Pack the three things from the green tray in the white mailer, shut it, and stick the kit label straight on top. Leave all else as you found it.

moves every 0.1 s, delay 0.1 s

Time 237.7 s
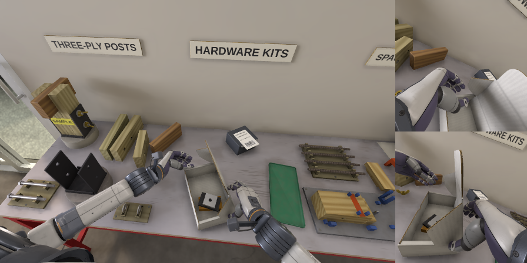C546 R532664320467591526509475596080t515499624i521593626m504595625r488595622l472596607e601630222 L493656357587546516526485405023t515472624i521434626m504434625r488434622l472432609e397623270 E517546

R505500501501489496500 L494489493492499499500
R504500502501489496500i501500500 L494489493492499499500
R504500502501489496500t500499500i501502500m500501500r500501500l500501500 L494489494492499499500
R505500502501489496500 L494489493492499499500
R504500502502489495500 L495489493492498499500e489486507
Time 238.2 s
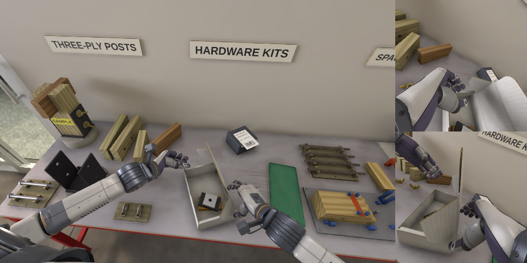C546 R534664321469592522488473596081t515499624i521594626m504595625r488595622l472595607e610623227 L490650353588546512527471408023t515472624i521434626m504434625r488434622l472432609e391617272 E517546

R504500502502489495500 L495489493492498500500
R504500502503489495500t500499500i500502499m500501500r500502500l500503499 L495489493492499500500
R505500502503489495500 L495489493492499499500
R505500502504488495500i500502500m500501500 L496490492492499499500
R505500502505488495500 L496491492492499499500
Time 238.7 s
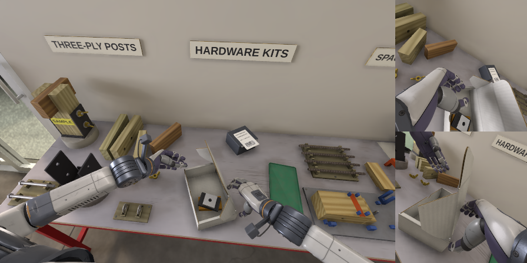C546 R536664322473594521467471590084t515497624i521596625m504596625r487597622l472597606e617616233 L487644349588547508530459414023t515472624i521434626m504434625r488434622l472432609e386610275 E517546

R504501502505488495500t500501500i500499500r500499500l500499500 L498492492492499499500
R504501502505488495500 L500493492492498499500
R505501503506488495500i500499500 L502495492492498499500
R504501503507488496500 L502496492492499499500
R504502503507488497500t500501500i500499500m500499500r500499500 L504496490491499499500
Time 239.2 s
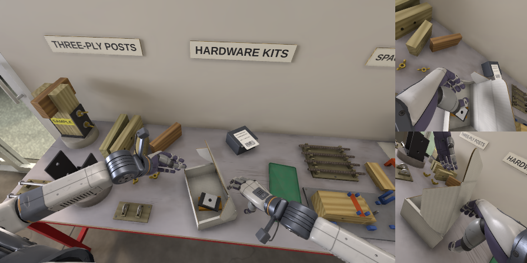C546 R539665323477594525446467577083t515498624i521596625m504596625r488596622l472596606e622608239 L487641345589546504531446422023t515472624i521434626m504434625r488434622l472432609e383606277 E517546

R504503504510487498500l500500501 L507495486488498498500
R503504505512487501500i500499500 L510495483485497498500
R503505505513488504500 L512496481484497498500
R502506505514490507500 L512497482484497498500
R502507504514490509500 L512497481483498498500
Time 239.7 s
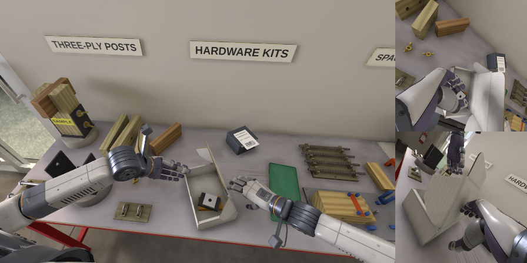C546 R540666326470588537432453556081t515499624i521595625m504595625r488596622l472596606e625601243 L491639337590544497533429438023t515472624i521434626m504434625r488434622l472432609e385607279 E517546

R501507504513491509500m500499500r500499500 L512496481483498498500
R501506504511492509500 L512497482484497498500
R500506503510493508500t500501500i500499500m500499500l500499500 L511498483485497499500
R499504503509494508500m500499500 L511498484486498499500
R499504503508495509500 L510497485487498498500
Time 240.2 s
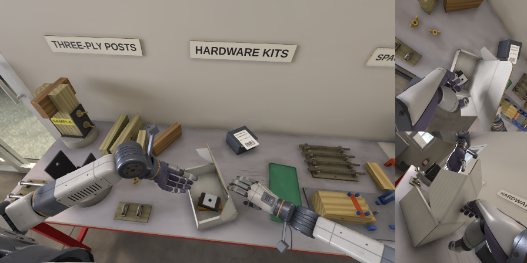C546 R540669328451573548434433535080t515499624i521594625m504595625r488595622l472595607e623604245 L497637327592539490533414462023t515472624i521434626m504434625r488434622l472432609e390611282 E517546

R499504503506497509500l500498501 L508498488490498498500
R499503502505498507500 L505498492493499499500
hold
Rl501500500
Rl500501500
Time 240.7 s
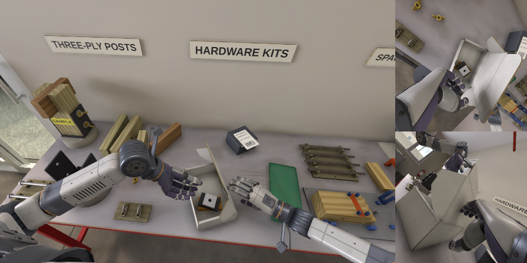C546 R539670329441562552441423525079t515500624i521594625m504594625r488595622l473594607e618609247 L500636323592536487532409474023t515472624i521434626m504434625r488434622l472432609e393614283 E517546

hold
Rt500497500i500502500m500502500r500502500l500503499 L500501500t500498500i500503500m500503500r500502500l501502500
R502498501498501502500t500490499i500508500m500510500r500509500l500509496 L496506504502502501500t500495499i500504499m500501500
R505494502496503503500m500510500 L491514510504504501500t500498500i500502500m500502500
R509489504494506505500t500493500r500507500 L484524518508508502500t500494498i500504499m500502499l500501500
R512486504492508506500i500503500 L478532524511511503500t500501500i500499500m500501500
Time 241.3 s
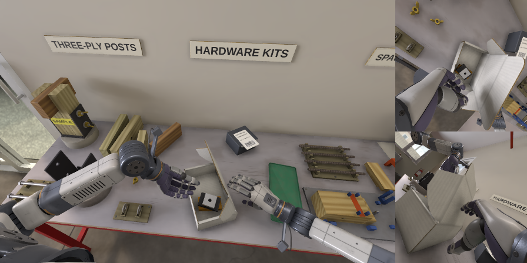C546 R541668330441562551444423530096t515491623i521601625m504603625r488603622l473601604e619609247 L498640325592537485532410469018t515469624i521437625m504436625r488436622l473434609e392613283 E517546

R514484505490510507500 L475537527513512504500i500499500
R515484505489510507500 L474539528514513504500t500503501
R515483505488510508500 L474539529514513504500
R516482506488511508500 L474539529514513504500
R516482506489511508500 L480540528513512503500
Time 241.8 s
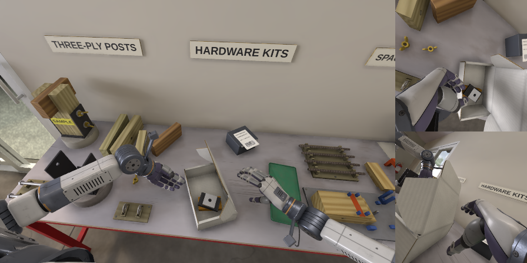C546 R548660332442564549461424552096t515490624i521604625m504604625r487605622l473602604e623605241 L485659339584547475527422443018t515470624i521437625m504437625r488436622l473434609e388609282 E517546

R515482505489510508500 L487543526513512503500e511509507
R514483504489510508500 L498542522511510503500e517514508
R513484503489511507500 L507536517508507503500
R509486498489511507500 L514524513505505502500
R505488493489511508500 L516511510502504501500
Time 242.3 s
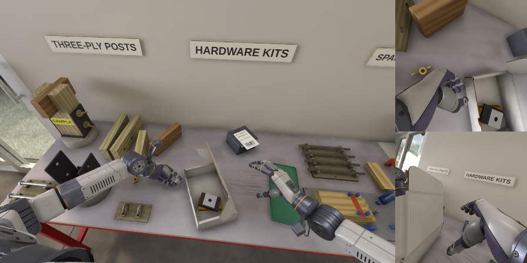C546 R555651334442566547482433572096t515490624i521604625m504604625r487605622l473602604e627603233 L482679350577556470518435427018t515470624i521437625m504437625r488436622l473434609e394614285 E517546

R501490490489510508500 L517503510501505500500
R498491488489510508500 L516501510500506500500
R497492487489510508500 L515500512500507500500
R498492485489511508500 L514499512500508500500
R501492486489511507500 L513499511500507500500
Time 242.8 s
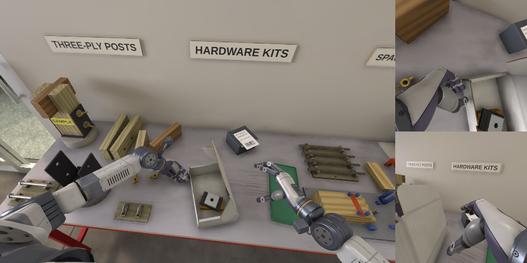C546 R555646329440567544505448585096t515490624i521604625m504604625r487605622l473602604e619615215 L490681355574556462511435424018t515470624i521437625m504437625r488436622l473434609e404618291 E517546

R501493486489511507500 L512499510500506500500
R500493486489511508500 L504493507500505501500
R499493486489511508500 L493486504501503501500
R499492487489511507500 L489480503503502501500
R498492486489511507500 L493478503506504501500
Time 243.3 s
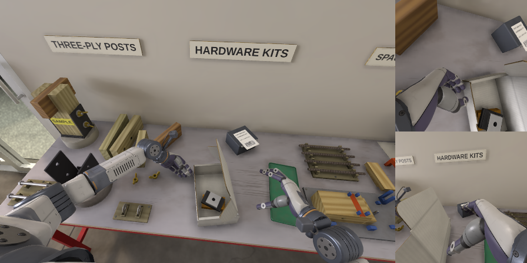C546 R554643321440567543528468590096t515490624i521604625m504604625r487605622l473602604e596629199 L491677359570557457505436423018t515470624i521437625m504437625r488436622l473434609e408618297 E517546

R498492486489510508500 L501475505510508501500
R498493486489510508500 L507473507513510502500
R498495487489510508500 L509472509515511502500
R495496487489510507500 L510471508515512502500
R489501488489510507500 L509472508515512503500
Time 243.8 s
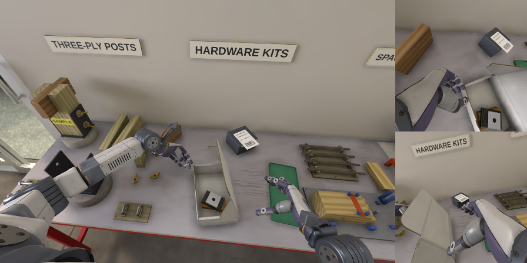C546 R553639314438567541548491587096t515490624i521604625m504604625r487605622l473602604e580634194 L493664362561568459494453412018t515470624i521437625m504437625r488436622l473434609e404613299 E517546

R483506488489510507500 L509471508516512503500
R477514490490509507500e470503495 L508472508515511502500
R472519492491507506500e482500494 L509472508515511502500
R474519494493506504500e492499495 L511472508515512503500
R479515496495504503500e497499497 L513473508515512503500
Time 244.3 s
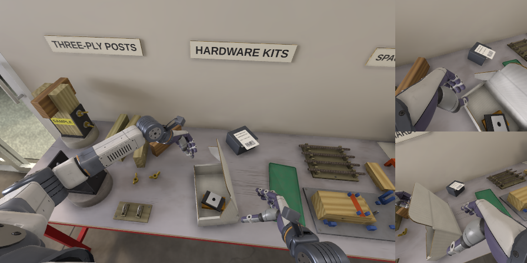C546 R543645309436567539560512579096t515490624i521604625m504604625r487605622l473602604e565637191 L497650366550580468476478405018t515470624i521437625m504437625r488436622l473434609e404610303 E517546

R488510497497502502500e500500499 L517475509516512502500
R495504499499501501500e501500499 L522479509515511502500
L529483510515511502500
L533486511514511502500
L529490509512509502500
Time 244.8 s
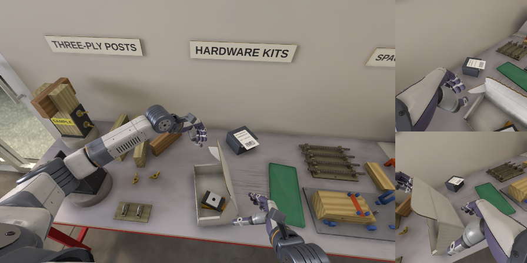C546 R539648308436566539563516576096t515490624i521604625m504604625r487605622l473602604e564637191 L508640372541589482457501410018t515470624i521437625m504437625r488436622l473434609e409608309 E517546

L521493507509506501500
L512496504505503501500
hold
hold
hold
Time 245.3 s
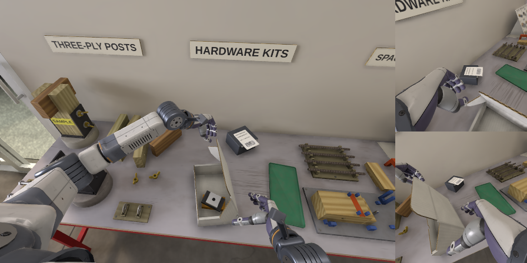C546 R539648308436566539563516576096t515490624i521604625m504604625r487605622l473602604e564637191 L515637374538592489450510414018t515470624i521437625m504437625r488436622l473434609e416608313 E517546

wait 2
R496503499501500499500e501499497 L497504498500501497500
R492505499503499498500e502498495 L494508496501501493500
R489506499504499497500e502498494 L491512495501501491500
R489506500504500497500e501498495 L491513495501501490500
R490508500503500498500e497499496 L496514496501501492500
